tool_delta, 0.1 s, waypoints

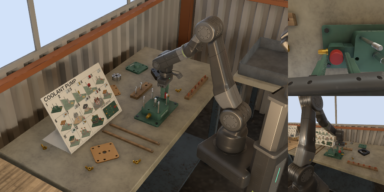R 132 1096 1681, 0 100 0, -45 0 -89, 43. Base. Camera 1169, 1 55 83, 100 -1 0

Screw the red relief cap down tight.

R500500500500500467499 B500500500
